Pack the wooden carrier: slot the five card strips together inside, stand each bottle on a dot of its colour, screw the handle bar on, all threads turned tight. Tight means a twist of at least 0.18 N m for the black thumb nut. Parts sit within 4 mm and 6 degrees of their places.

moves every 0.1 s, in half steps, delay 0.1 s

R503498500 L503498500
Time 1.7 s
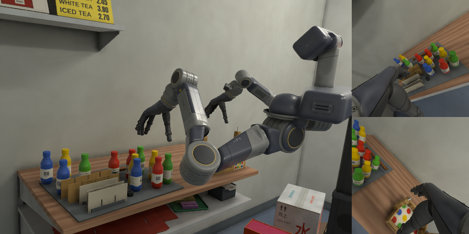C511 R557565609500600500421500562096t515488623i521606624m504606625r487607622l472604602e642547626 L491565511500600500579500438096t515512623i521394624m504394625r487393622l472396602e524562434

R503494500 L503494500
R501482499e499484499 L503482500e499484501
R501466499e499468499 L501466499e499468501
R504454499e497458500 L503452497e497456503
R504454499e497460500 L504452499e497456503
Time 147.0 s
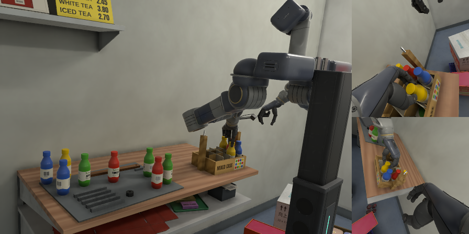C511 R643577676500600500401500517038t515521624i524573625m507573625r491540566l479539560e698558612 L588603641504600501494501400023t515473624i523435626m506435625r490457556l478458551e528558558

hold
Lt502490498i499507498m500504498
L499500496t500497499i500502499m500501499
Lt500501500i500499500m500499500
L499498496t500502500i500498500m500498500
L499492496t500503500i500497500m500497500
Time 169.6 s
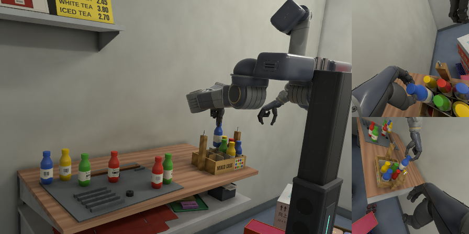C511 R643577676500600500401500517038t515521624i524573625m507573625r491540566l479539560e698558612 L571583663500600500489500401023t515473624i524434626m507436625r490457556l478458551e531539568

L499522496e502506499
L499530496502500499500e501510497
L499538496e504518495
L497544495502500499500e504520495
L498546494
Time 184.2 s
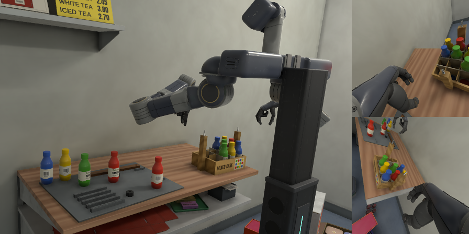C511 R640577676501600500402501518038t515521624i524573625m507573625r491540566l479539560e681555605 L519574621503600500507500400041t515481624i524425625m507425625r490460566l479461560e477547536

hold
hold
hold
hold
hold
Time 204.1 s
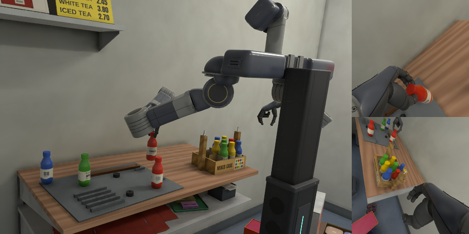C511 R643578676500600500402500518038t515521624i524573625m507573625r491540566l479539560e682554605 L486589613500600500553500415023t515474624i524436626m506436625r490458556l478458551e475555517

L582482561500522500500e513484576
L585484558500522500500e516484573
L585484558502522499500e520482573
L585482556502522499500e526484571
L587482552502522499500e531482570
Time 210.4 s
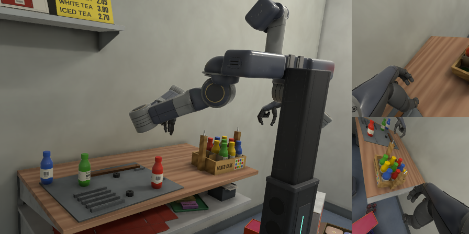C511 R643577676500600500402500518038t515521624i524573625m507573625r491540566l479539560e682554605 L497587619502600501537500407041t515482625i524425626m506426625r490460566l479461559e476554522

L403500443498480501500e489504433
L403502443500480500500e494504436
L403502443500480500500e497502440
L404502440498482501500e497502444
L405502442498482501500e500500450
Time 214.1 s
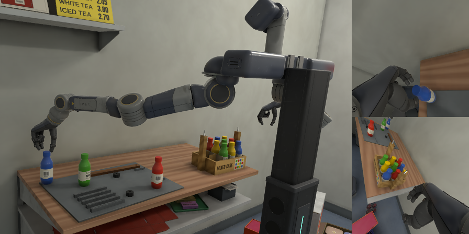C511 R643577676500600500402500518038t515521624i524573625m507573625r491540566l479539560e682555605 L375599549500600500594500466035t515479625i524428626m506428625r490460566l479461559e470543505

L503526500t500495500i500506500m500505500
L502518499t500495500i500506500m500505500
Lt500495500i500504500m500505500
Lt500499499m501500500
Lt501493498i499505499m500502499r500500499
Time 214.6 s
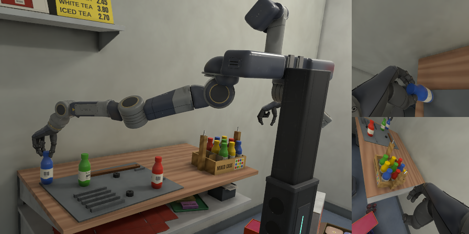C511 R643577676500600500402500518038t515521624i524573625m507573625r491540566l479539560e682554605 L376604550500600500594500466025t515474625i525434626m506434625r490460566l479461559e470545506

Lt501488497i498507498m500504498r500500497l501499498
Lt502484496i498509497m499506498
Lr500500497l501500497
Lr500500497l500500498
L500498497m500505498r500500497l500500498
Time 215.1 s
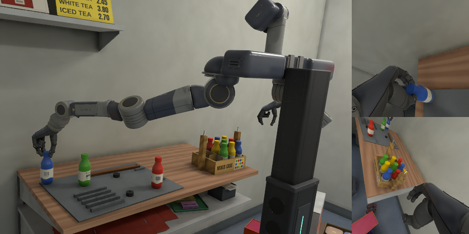C511 R643578676500600500402500518038t515521624i524573625m507573625r491540566l479539560e682555605 L376604550500600500594500466023t514473624i524435626m506435625r490460562l479461557e470545506

L500480497r500500497l500500498
L504456499
L516430505500504500500r500499497l500499498
L535414513500506500500e497482457
L558414523500510500500l500499498e501486449
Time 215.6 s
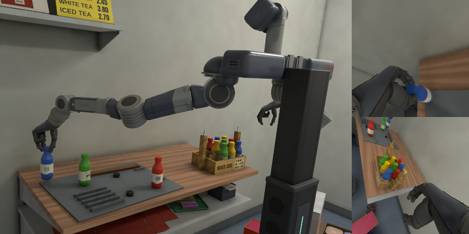C511 R643577676500600500402500518038t515521624i524573625m507573625r491540566l479539560e682554605 L378594551500600500593500464023t514473624i524435626m506435625r490460558l479460553e470542499

L578428533500516500500e505496451
L589442540502518499500r500499499l500499498e506498458
L594448544500518497500
L597454544499520498500
L597458544500520500500r499499499
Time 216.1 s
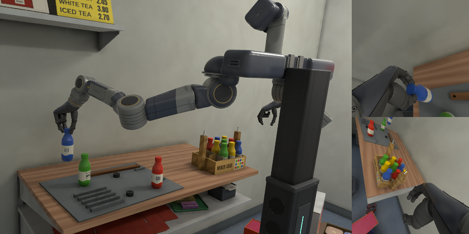C511 R643577676500600500402500518038t515521624i524573625m507573625r491540566l479539560e682554605 L400577561500600500587500451023t515473624i524435626m506435625r490459557l478459551e472542488

L597460544502520499500e503500490
L600462545500520497500e499492496
L601464546500520497500e497492502
L599466547500520497500e496494511
L599468547502522499500e493492518
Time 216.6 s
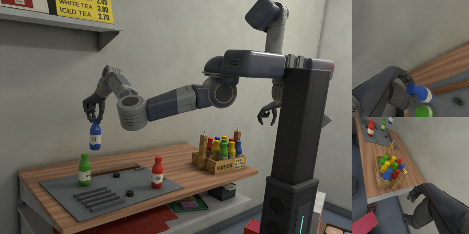C511 R643577676500600500402500518038t515521624i524573625m507573625r491540566l479539560e682554605 L426567573500600500577500436023t515473624i524435626m506435625r489458556l478458551e472541487

L601470546500522500500e492488519
L600472545500520500500
L600470545500520497500
L600472545500520497500e489484539
L600474545500520500500e490482546
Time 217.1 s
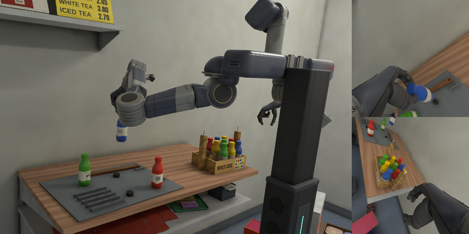C511 R643577676500600500402500518038t515521624i524573625m507573625r491540566l479539560e682554605 L453560586500600500563500422023t515473624i524435626m506435625r489458556l478458551e469538494

L600474545500520500500e490482550
L600474545500520500500e491480554
L600476545500520500500e495482562
L600476545500520497500e497478565
L600476545500520497500
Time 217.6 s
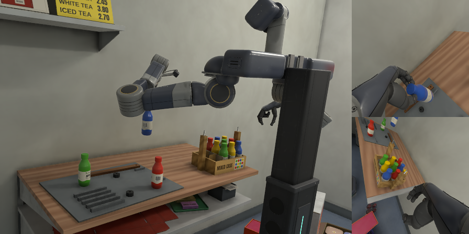C511 R643578676500600500402500518038t515521624i524573625m507573625r491540566l479539560e682554605 L480554599500600500547500412023t515473624i524435626m506435625r489458556l478458551e468533510

L598478543500520500500
L601478543500520500500
L601478543502520499500e517476578
L598478543502520499500e524474580
L598478543500522500500e531474580
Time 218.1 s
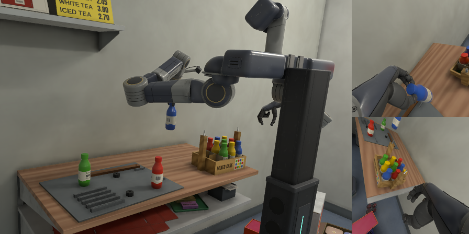C511 R643578676500600500402500518038t515521624i524573625m507573625r491540566l479539560e682555605 L508548612500600500530500404023t515473624i524435626m506435625r489458556l478458551e471526531

L601478543500522500500e538474582
L600480545502520499500e542474578
L598488543502520499500e546484576
L598490543502520499500e551488570
L598504543502520499500e557496567
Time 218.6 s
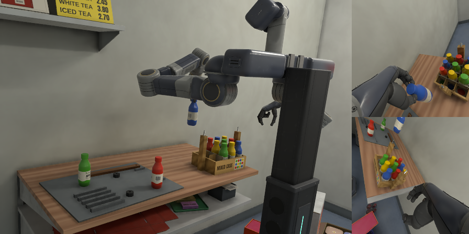C511 R643578676500600500402500518038t515521624i524573625m507573625r491540566l479539560e682554605 L535544625500600499510499401023t515473624i524435626m506435625r489458556l478458551e484520552

L594522541500520500500e555504559
Re498502504 L580550532503516500500e546520543
L561576524503512500500e531536527
L534596512
L510604503502502499500
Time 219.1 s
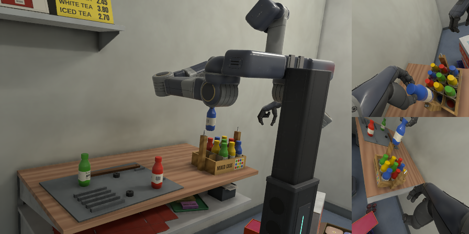C511 R643578676500600500402500518038t515521624i524573625m507573625r491540566l479539560e682555605 L557557635499600500495500400023t515473624i524435626m506435625r489458556l478458551e494527563

L500600497
L498588494e499546488
L501560494e498524491
L500532497t501485496r500499500e503514498
L499514498500500500500
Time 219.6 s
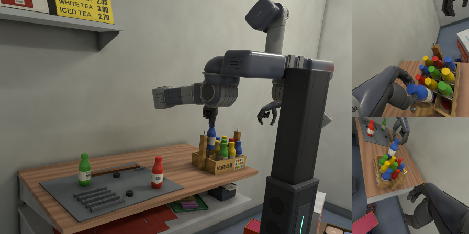C511 R643577676500600500402500518038t515521624i524573625m507573625r491540566l479539560e682555605 L558580635500600500495500400023t515473624i524435626m506435625r489458556l478458551e494538560

L499506496
hold
hold
hold
hold
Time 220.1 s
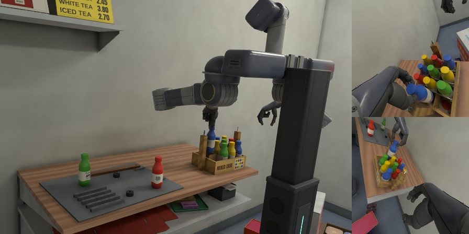C511 R643578676500600500402500518038t515521624i524573625m507573625r491540566l479539560e682555605 L557582635500600500495500400023t514473624i524435626m506435625r490457556l478458551e494539560

L500498497
hold
L499498496
L496498495
hold
hold
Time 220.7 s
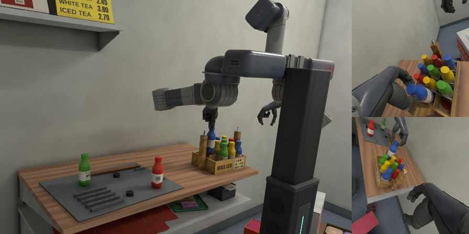C511 R643578676500600500402500518038t515521624i524573625m507573625r491540566l479539560e682555605 L557582635500600500495500400023t514473624i524435626m506435625r490457556l478458551e493539560

hold
L500504497
L499512496
L499518496
L499522496
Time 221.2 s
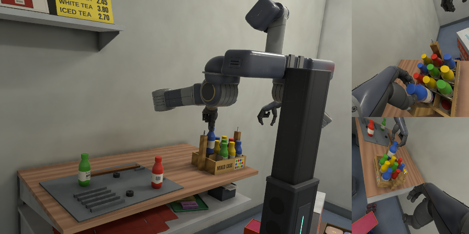C511 R643578676500600500402500518038t515521624i524573625m507573625r491540566l479539560e682555605 L557584635500600500495500400023t514473624i524435626m506435625r490457556l478458551e494541559

L500530497
L499538498499500498500
L498546497e502520493
L496546498500500497500e501520492
L496542498e502520493
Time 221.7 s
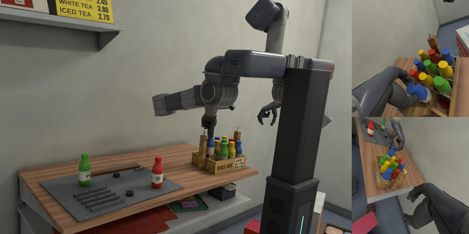C511 R643578676500600500402500518038t515521624i524573625m507573625r491540566l479539560e682555605 L557594635501600499494499400023t514473624i524435626m506435625r490457556l478458551e494546557

L498538497
L499530496
L500520497
L499510498
hold
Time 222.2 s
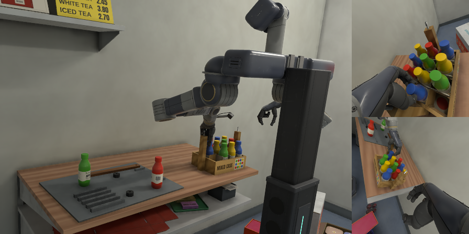C511 R643578676500600500402500518038t515521624i524573625m507573625r491540566l479539560e682555605 L557603636502600499494500400022t514473624i524435625m506435625r490457556l478458551e495550556

hold
hold
L500502497499500498500t502488497i499506498m500504499
L499500496t501496500i500502500m500501500
Lt500501500i500499500m500499500
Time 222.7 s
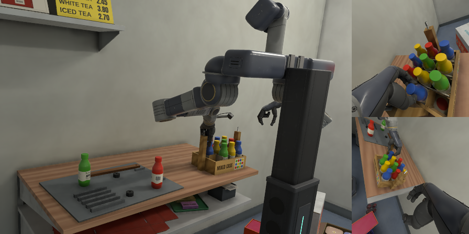C511 R643578676500600500402500518038t515521624i524573625m507573625r491540566l479539560e682555605 L557603635503600499494499400023t514473625i524434626m506435625r490457556l478458551e495550556

L498498497t500502500i500498500m500498500
L499494498t500503500i500497500m500497500
L500484497t500504500i500496500m500496500
L499462496t500506500i500493500m500493500r500502503l500501504
L498442494r501503504l500501503e493466510
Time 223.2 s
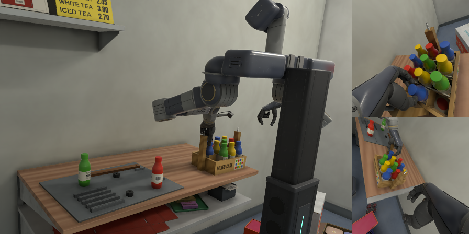C511 R643578676500600500402500518038t515521624i524573625m507573625r491540566l479539560e682555605 L556599636502600499495499400034t514478625i524429626m506430625r490458557l478459552e494549556

L490420490t501503500r500502506l501502506
L479408483m500498501l501501503
L460414470l500500503
L443428458m500499500r500500502l500500502e454466462
L427450445498498501500r500500502
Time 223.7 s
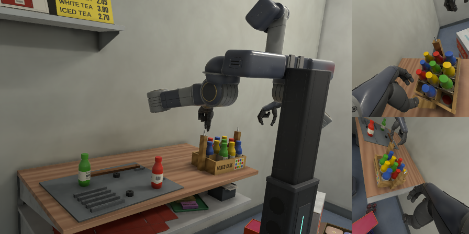C511 R643578676500600500402500518038t515521624i524573625m507573625r491540566l479539560e682555605 L548578630502600499495499400041t515481625i524425626m506425626r490460563l478460558e486538552

L421470437r500500502
L422488431501498502500r500500502l501500501
L423500428e455510408
L426510426e462512401
L427516425e471516396
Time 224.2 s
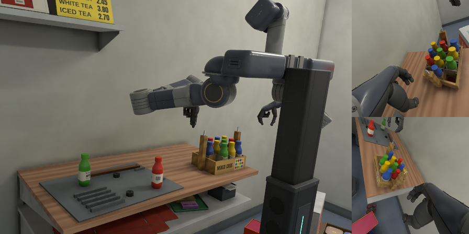C511 R643577676500600500402500518038t515521624i524573625m507573625r491540566l479539560e682555605 L527575612501600500496500400041t515481625i524425626m506425625r490460566l479461559e473540528

L433522423498498501500e479520393
L435526421e489522390
L438528419e500522384
L440530418500498500500e512520380
L443530415e523516382
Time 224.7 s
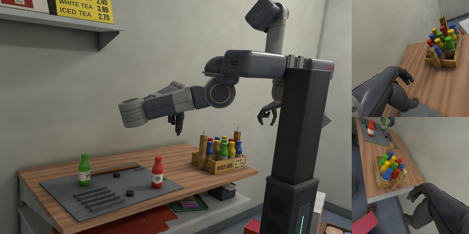C511 R643577676500600500402500518038t515521624i524573625m507573625r491540566l479539560e682554605 L509582591501600500498500400041t515481625i524425626m506425625r490460566l479461559e471546497

L446530413
L450532412
L452532411500498503500
L454530410e561496393
L459530413e564490403
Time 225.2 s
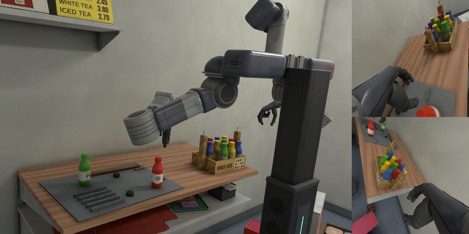C511 R643577676500600500402500518038t515521624i524573625m507573625r491540566l479539560e682555605 L496591567500600500499500400041t515481625i524425626m506425625r490460566l479461559e485549464

L471532436
L486532465
L495520486
L496508495
L499502498500498500500
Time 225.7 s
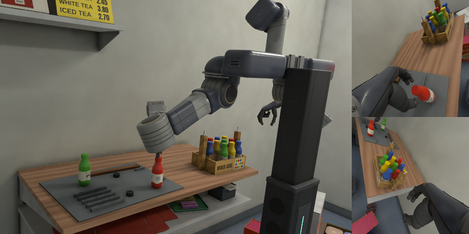C511 R643578676500600500402500518038t515521624i524573625m507573625r491540566l479539560e682555605 L492597558500600500499500400041t515481625i524425626m506425625r490460566l479461559e493549455

hold
hold
L500510497t500495500i500505500m500504500
L502524499t500494500i500506500m500505500
L502530499t500494500i500506500m500505500
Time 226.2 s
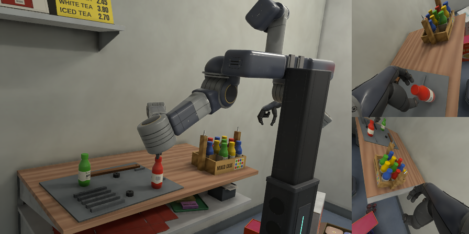C511 R643577676500600500402500518038t515521624i524573625m507573625r491540566l479539560e682555605 L492600558500600500500500400034t515478625i524429626m506428625r490460566l479461559e494551455

L502528499t500495500i500506500m500505500
L500518497t500495500i499506500m500505500
L500508497t500495500i499507500m500505500
Lt500500499i500501499m500505500
Lt500495499i500504499m500501500
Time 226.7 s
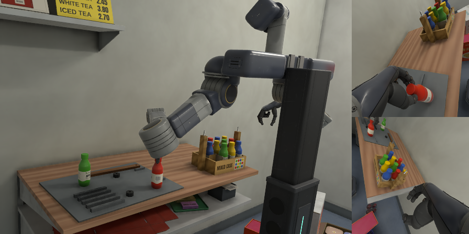C511 R643578676500600500402500518038t515521624i524573625m507573625r491540566l479539560e682555605 L492604559500600500500500400025t515474625i524435626m506435626r490460566l479461559e495553455

Lt501488497i499506498m500502498r500500498l500500498
Lt501483496i499508498m500504498r500500497
Li498509498m500506498r500500497l501500497
Lm500506498r500500497
L500496497t502486496i498509497r500500497l501499498
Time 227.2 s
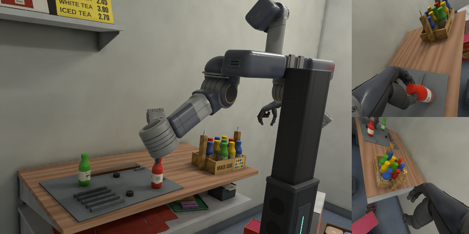C511 R643578676500600500402500518038t515521624i524573625m507573625r491540566l479539560e682555605 L492604559500600500500500400023t515472624i524435626m506434625r490460562l479461556e495553455

L499480498r500500497l500500498
L504460502500502500500
L529456525r500499497l500500498
L560464549500502500500
L577470564500502500500
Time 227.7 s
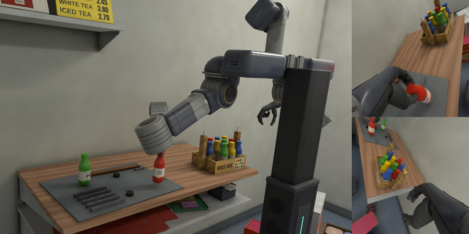C511 R643577676500600500402500518038t515521624i524573625m507573625r491540566l479539560e682555605 L498596564500600500498500400023t515472624i524435626m506434625r490459558l479460553e489553461

L582474571500504500500r500499498l500499498e443522604
L583476572e448520620
L585476571502504499500e460520632
L585474571r499499499l500499499e471516640
L583476570501504502500e483508646
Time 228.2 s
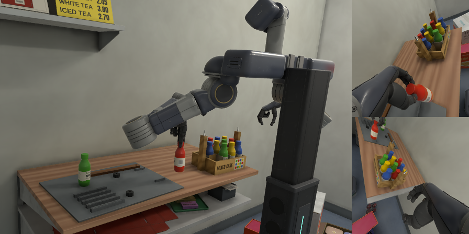C511 R643578676500600500402500518038t515521624i524573625m507573625r491540566l479539560e682555605 L520590584500600500495500400023t515472624i524435626m506434625r490458556l478459551e477558494

L585476571501504502500e498502645
L585476571e511492643
L583474570502504499500e525484637
L583474570e533480628
L583476570502504499500e544476620
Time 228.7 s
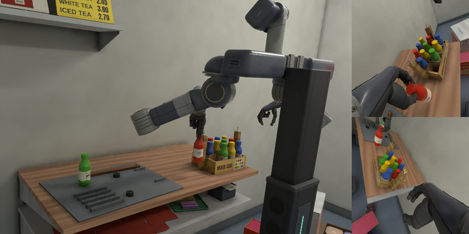C511 R643578676500600500402500518038t515521624i524573625m507573625r491540566l479539560e682555605 L543584604500600499492499400023t515472624i524435626m506434625r489458556l478458551e481555533

L585476568500504500500e549472611
L582476568500504500500e557470600
L577478564503504500500e560474585
L558494546e547486555
L535510526
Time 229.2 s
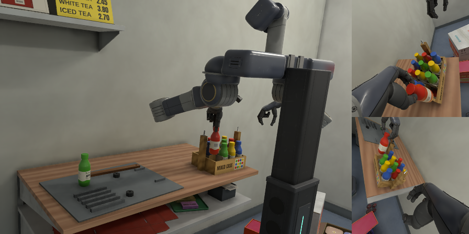C511 R643578676500600500402500518038t515521624i524573625m507573625r491540566l479539560e682555605 L564579622499600499489499401023t515472624i524435625m506434625r489458556l478458551e495549557

L512512509
L502506499
L498502497
hold
hold
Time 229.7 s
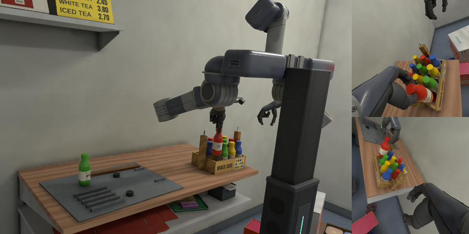C511 R643578676500600500402500518038t515521624i524573625m507573625r491540566l479539560e682555605 L565582624500600500489500401023t515472624i524435626m506434625r489458556l478458551e497550558

hold
L499506496
L498514494
L499518496
L499522496
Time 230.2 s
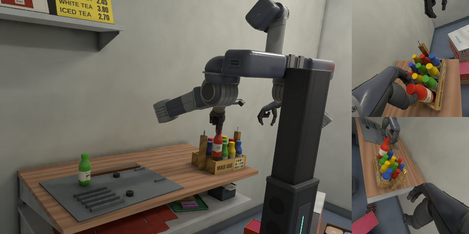C511 R643578676500600500402500518038t515521624i524573625m507573625r491540566l479539560e682555605 L565585624500600500489500401023t515472624i524435626m506434625r489458556l478458551e497551557

L499530498
L499540498499502498500
L499544498e499518488
L498546497e500518487
L498544497e501518489
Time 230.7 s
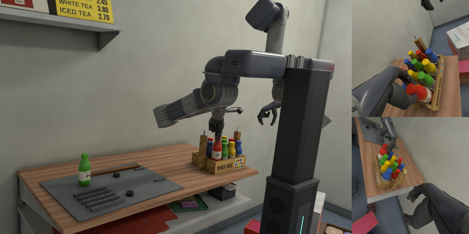C511 R643578676500600500402500518038t515521624i524573625m507573625r491540566l479539560e682555605 L565596624500600499488499401023t515472624i524435626m506434625r489458556l478458551e497556554

L499540498499500498500
L499530498
L500520497
hold
L499504496
